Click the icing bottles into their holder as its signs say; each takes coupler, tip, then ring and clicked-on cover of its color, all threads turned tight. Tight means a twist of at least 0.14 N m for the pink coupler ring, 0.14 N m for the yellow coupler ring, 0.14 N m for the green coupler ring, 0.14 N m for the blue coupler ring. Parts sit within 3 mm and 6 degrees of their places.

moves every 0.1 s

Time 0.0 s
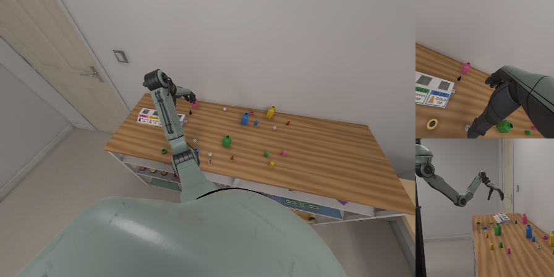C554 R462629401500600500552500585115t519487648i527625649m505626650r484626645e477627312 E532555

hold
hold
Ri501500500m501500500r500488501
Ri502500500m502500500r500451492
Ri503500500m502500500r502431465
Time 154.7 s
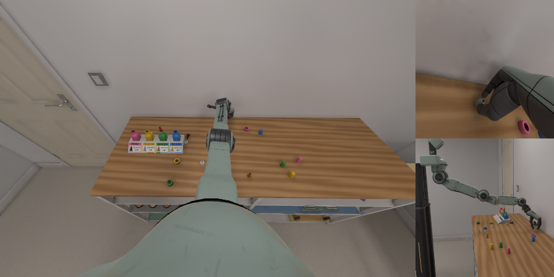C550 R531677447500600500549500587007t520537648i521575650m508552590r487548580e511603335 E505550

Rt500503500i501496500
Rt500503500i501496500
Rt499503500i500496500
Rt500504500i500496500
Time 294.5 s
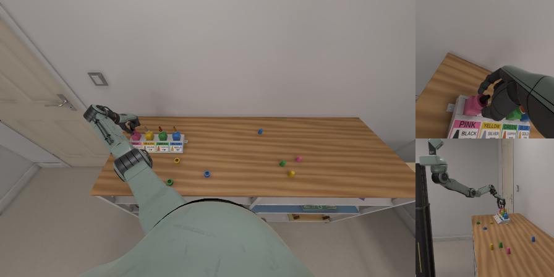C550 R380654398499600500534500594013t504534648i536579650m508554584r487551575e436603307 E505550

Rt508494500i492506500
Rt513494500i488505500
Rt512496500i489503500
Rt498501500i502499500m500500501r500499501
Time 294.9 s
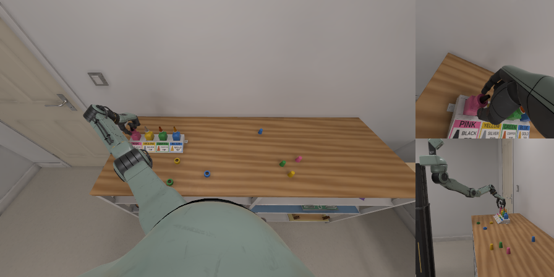C550 R380654398499600500534500594023t516527648i524585650m508554584r487551575e436603307 E505550

Rt501500501i499500500m500499505r500498504
Rt504500501i496501500m500499505r500498505
R500500500500499500500t506498500i495502500m500499504
R499500500500496500500i497501500
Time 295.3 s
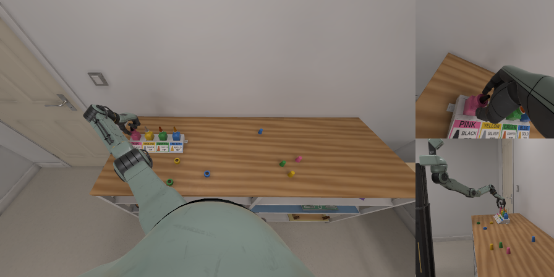C550 R380654398499600500534500594023t519527649i521586650m508552589r487548580e436603307 E505550

R498500501500491500500
R499500501500482500500
R500500501500475500500
R501501500499470500500
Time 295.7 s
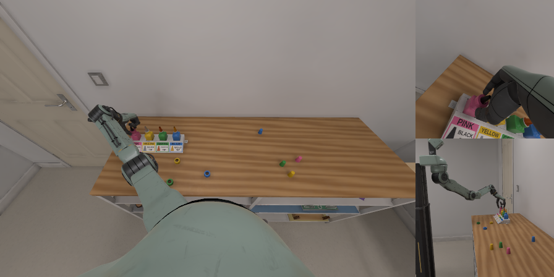C550 R380654398500600500509500600024t520526649i520586650m508552590r487548580e440611306 E505550

R500501500500467501500
R500501500500466501500
R500501500500465501500
R500501500499465501500
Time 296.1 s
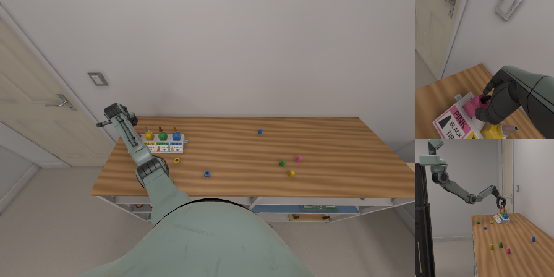C550 R379655398500600500458500591024t520526649i520586650m508552590r487548580e449618308 E505550

R500502500499466500500
R500500501500467501500
R500500500499467501500
R500501500499468501500
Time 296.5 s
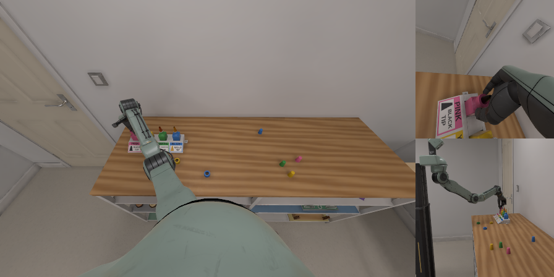C550 R379655398501600500419501558024t520526649i520586650m508552590r487548580e454614314 E505550

R500500500499470501500
R500500500499477501500
R500499500499485501500
R500500499499492500500
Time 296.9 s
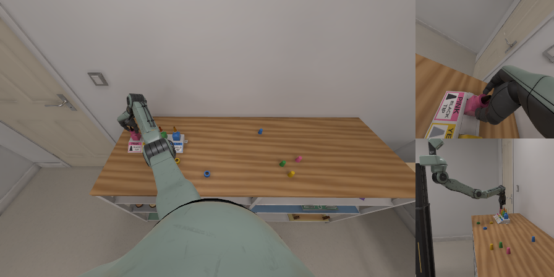C550 R379656398500600499404500526024t520526649i520586650m508552590r487548580e454603322 E505550

R501499500500497500500
R501500500
hold
Rt500501500i500498500
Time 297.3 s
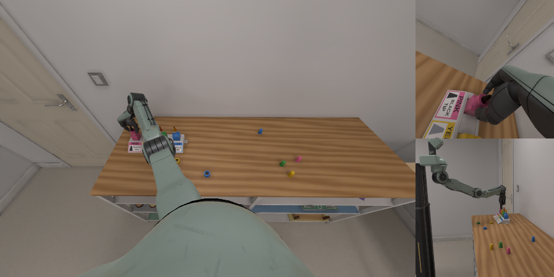C550 R379655398500600499403500524024t520526649i520586650m508552590r487548580e454602323 E505550

R500500499500501500500t500504500i500495500
R499500499500502500500t500508500i501492500
R499500500500504500500t499510500i500493500
R500500500500505500500t500499500i501493500
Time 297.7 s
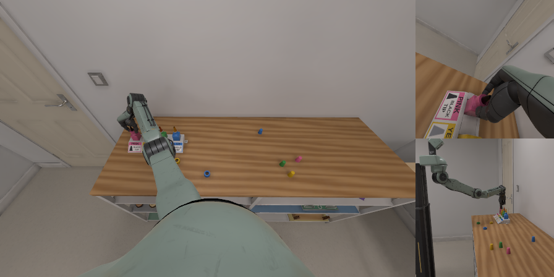C550 R379655398500600499404500527017t519530649i521580651m508552590r487548580e454604322 E505550

R500500500500508500500t500503499i500495499m500500499r500500499
R500500500500513500500t501506498i501493497m500500496r500500496
R501500500500519500500i500494498
R501500500500524500500m500500496r500500496
